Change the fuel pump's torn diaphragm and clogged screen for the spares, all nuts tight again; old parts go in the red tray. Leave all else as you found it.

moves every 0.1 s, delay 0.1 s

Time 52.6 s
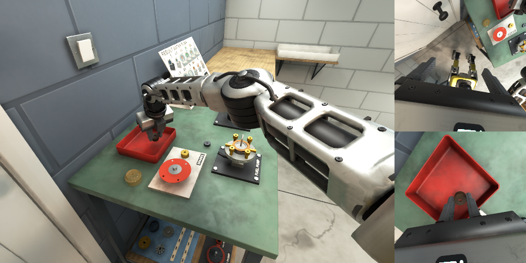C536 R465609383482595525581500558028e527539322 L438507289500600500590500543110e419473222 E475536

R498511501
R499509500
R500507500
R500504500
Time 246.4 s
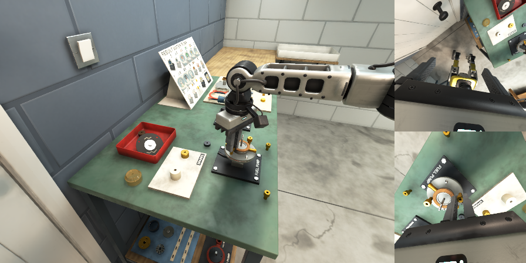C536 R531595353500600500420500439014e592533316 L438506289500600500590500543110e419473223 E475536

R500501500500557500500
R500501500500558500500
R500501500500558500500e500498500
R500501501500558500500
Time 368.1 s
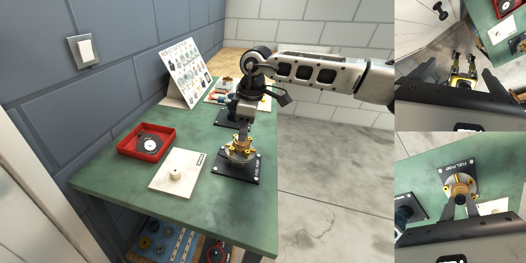C536 R539588359500600500465500407025e595533314 L438507289500600500590500543110e418473223 E475536

R500500500500500500500
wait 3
R499501500500475500511
R499501500500450500500
R500501500500441500500
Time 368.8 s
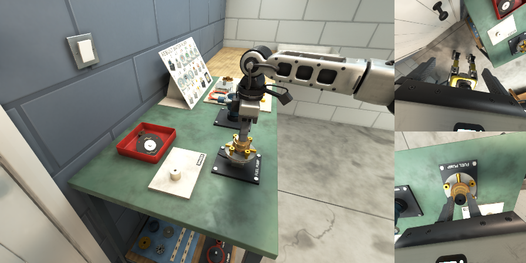C536 R539588359500600500478500402030e595533314 L438507289500600500590500543110e418473223 E475536

R500500501500440500500
R500500500500440500500
R500500500500440500500e501498499
R500500500500440500500
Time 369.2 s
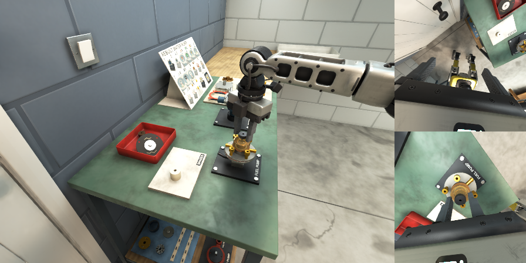C536 R539588358500600500570500429036e595534314 L438507289500600500590500543110e419473222 E475536

R500499500500441500500
R500500500500441500500
R500500500500440500500
R500500500500440500500e501498499
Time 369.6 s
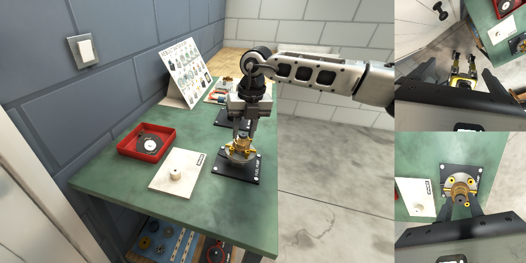C536 R539588359500600500600500510036e595534314 L438507289500600500591500543110e419473222 E475536

R500500500500440500500
R500499500500440500500
R500500500500440500500
R500500500500441500500
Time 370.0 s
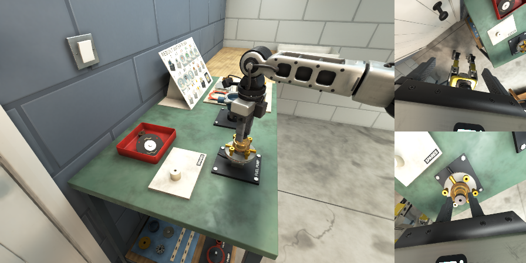C536 R539588359500600500554500584036e595534314 L438507289500600500590500543110e418473222 E475536

R500500500500441500500
R500500500500440500500e501498499
R500500500500440500500
R500500500500440500500
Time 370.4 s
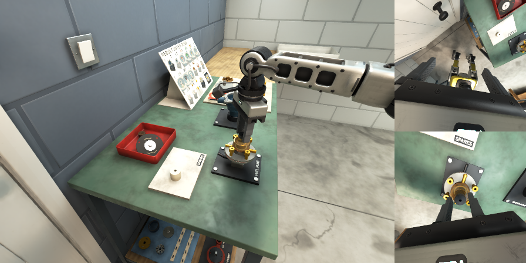C536 R539588359500600500469500595036e595534314 L438507289500600500591500543110e418473222 E475536

R500500500500440500500
R500500500500441500500
R500500500500441500500
R500500500500440500500e499496500
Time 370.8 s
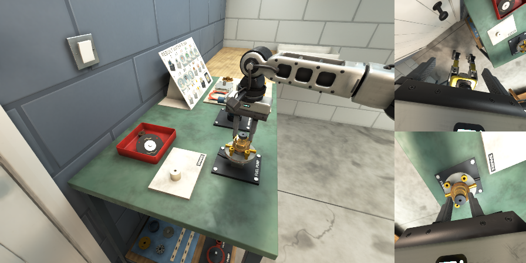C536 R539588359500600500411500546036e596535314 L438507289500600500590500543110e418473222 E475536

R500500500500440500500
R500499500500440500500
R500500500500448499484
R500500501500490500500
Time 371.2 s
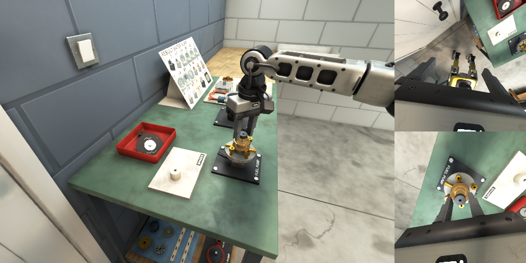C536 R539588358500600500409500459036e596534314 L438507289500600500590500543110e419473223 E475536

R500500501500534500500
R500500501500556500500
R500500501500560500500
R500500501500561500500e501497499
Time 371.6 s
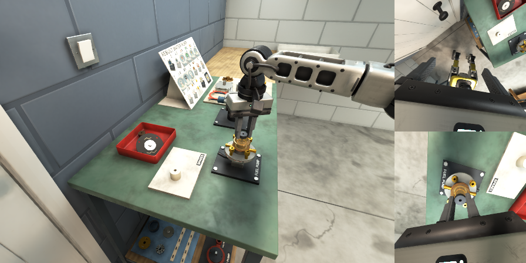C536 R539588359500600500400500495025e595534314 L438507289500600500591500543110e419473223 E475536

R500500501500561500500
R500500501500561500500
R500500501500560500500
R500500500500560500500
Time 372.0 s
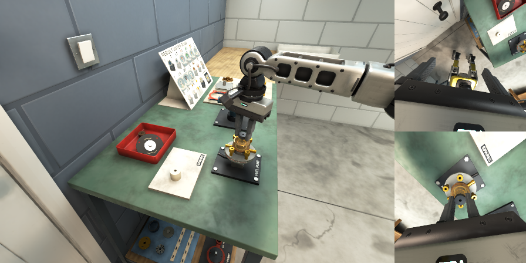C536 R539588359500600500434500575025e595534314 L438507289500600500590500543110e418473222 E475536

R500500500500560500500e501497499
R500500500500560500500
R500500500500560500500
R500500500500559500500
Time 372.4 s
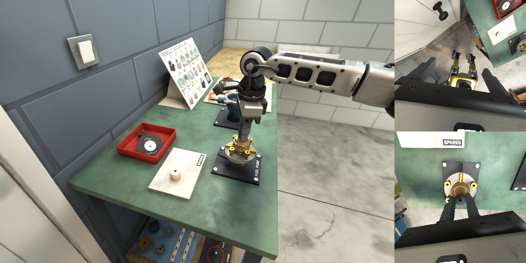C536 R539588359500600500517500598025e596534314 L438507289500600500591500543110e418473222 E475536

R500500500500559500500
R500500500500560500500
R500500500500560500500e499496500
R500500500500560500500
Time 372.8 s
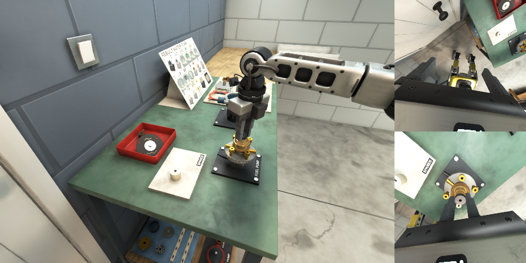C536 R539588359500600500587500549025e595535314 L438507289500600500590500543110e418473222 E475536

R500500500500560500500
R500500500500560500500
R500500500500559500500
R500500500500559500500
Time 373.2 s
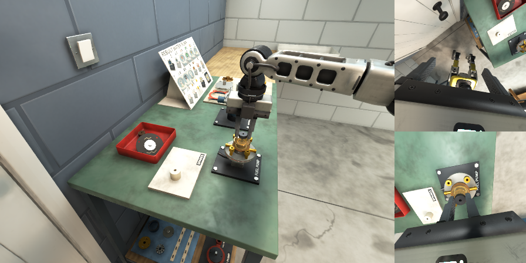C536 R539588359500600500593500462025e595533314 L438507289500600500591500543110e419473222 E475536

R500500500500560500500
R500500500500560500500e501497499
R500500500500560500500
R500500500500560500500
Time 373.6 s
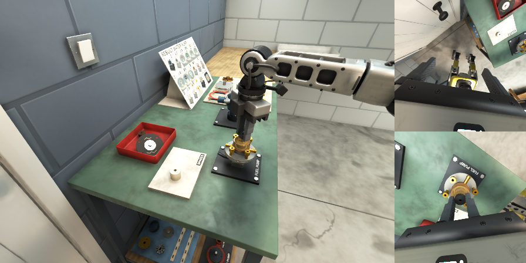C536 R539588359500600500529500404025e595533314 L438507289500600500591500543110e419473222 E475536

R500500500500556500500
R500500500500535500500
hold
R500500500500502500500
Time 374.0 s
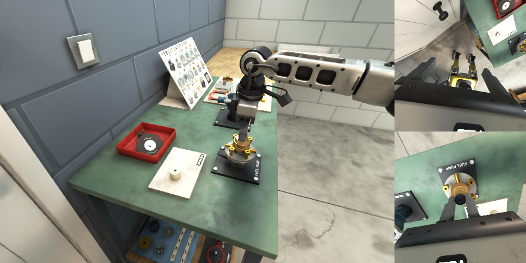C536 R539588359500600500466500406025e595534314 L438507289500600500590500543110e418473222 E475536

hold
hold
R500500500500475500511
R500500500500450500500e501498499
R500500500500441500500
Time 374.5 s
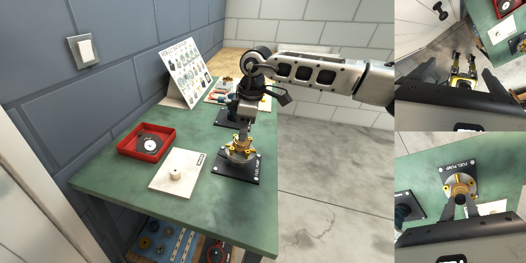C536 R539588359500600500479500402027e595534314 L438507289500600500590500543110e419473222 E475536

R499499500500441500500
R500500500500440500500
R500500500500440500500
R500500500500441500500e501498499
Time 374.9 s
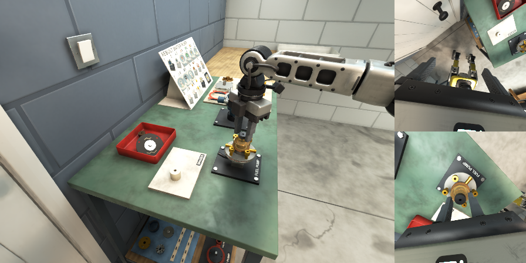C536 R539588359500600500562500422036e595534314 L438507289500600500590500543110e419473222 E475536

R500500500500441500500
R500500500500440500500
R500500500500440500500
R500500500500440500500
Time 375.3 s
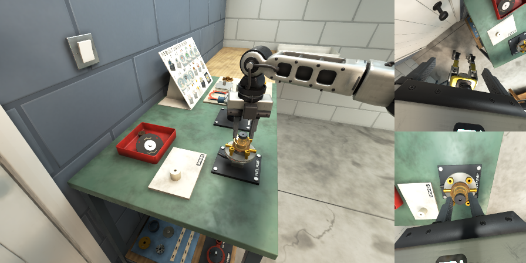C536 R539588358500600500600500499036e595534314 L438507289500600500591500543110e419473222 E475536

R500500500500440500500
R500500500500440500500e501498499
R500500500500441500500
R500500500500441500500
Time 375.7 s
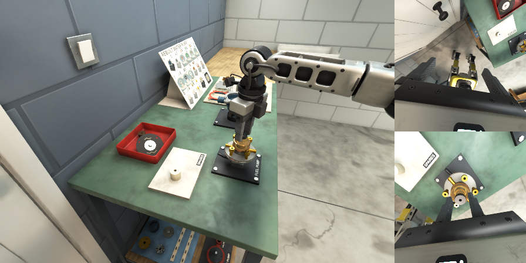C536 R539588358500600500563500578036e595534314 L438507289500600500591500543110e419473222 E475536

R500500500500440500500
R500500500500440500500
R500500500500440500500e501498499
R500500500500441500500
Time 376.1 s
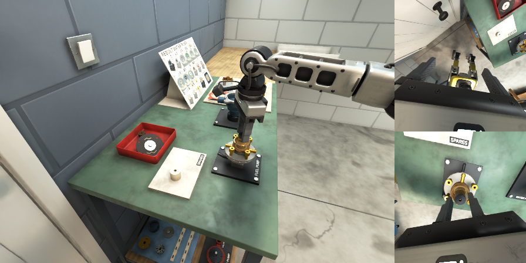C536 R539588359500600500479500598036e596535314 L438507289500600500590500543110e418473222 E475536

R500500500500441500500
R500500500500440500500
R500500500500440500500
R500500500500441499500
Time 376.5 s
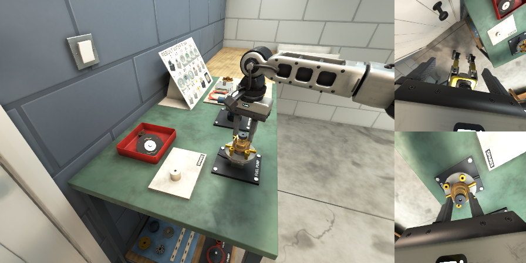C536 R539588359500600500417500555036e596535314 L438507289500600500590500543110e418473222 E475536

R500500500500441499500e499497500
R500500500500440500500
R500500501500448500484
R500500500500490500500
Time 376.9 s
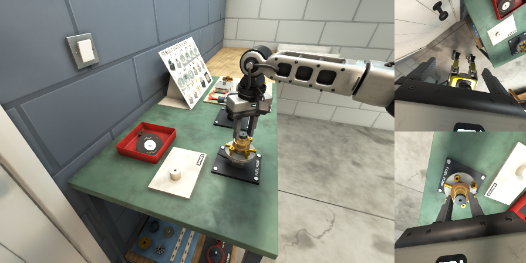C536 R539588359500600500409500460036e596534314 L438507289500600500590500543110e419473222 E475536

R500500500500534500500
R500500500500555500500
R500500500500560500500
R500500500500560500500e501497499
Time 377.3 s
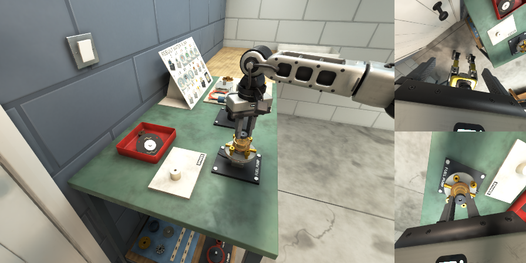C536 R539588359500600500401500485025e595534314 L438507289500600500591500543110e419473222 E475536

R500500500500560500500
R500500500500560500500
R500500500500560500500
R500500500500559500500
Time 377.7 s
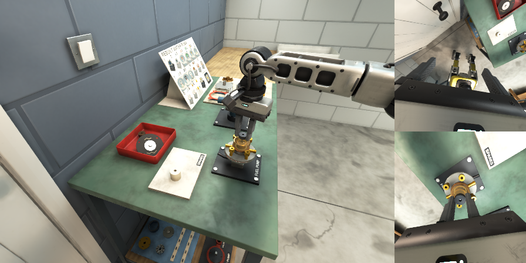C536 R539588359500600500426500568025e595534314 L438507289500600500591500543110e418473222 E475536

R500500500500559500500e501497499
R500500500500560500500
R500500500500560500500
R500500500500560500500
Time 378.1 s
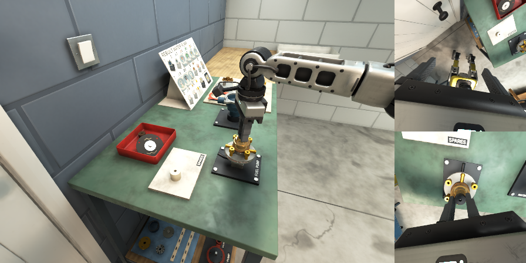C536 R539589359500600500506500600025e595534314 L438507289500600500591500543110e418473222 E475536

R500500500500560500500
R500500500500560500500
R500500500500560500500e499496500
R500500500500559500500
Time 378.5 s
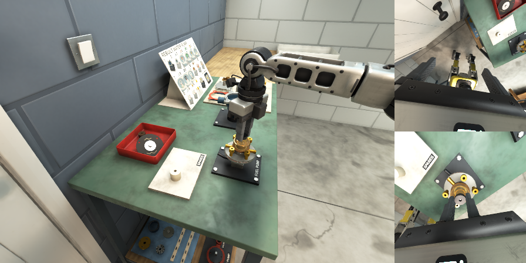C536 R539589359500600500582500558025e595535314 L438507289500600500590500543110e418473222 E475536

R500500500500559500500
R500500500500560500500
R500500500500560500500
R500500500500560500500
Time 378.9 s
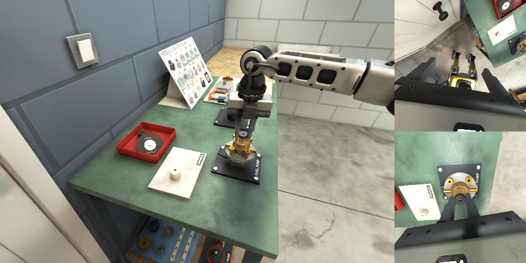C536 R539588358500600500596500473025e595533314 L438507289500600500590500543110e419473223 E475536

R500500500500560500500
R500500500500560500500e501497499
R500500500500559500500
R500500500500559500500
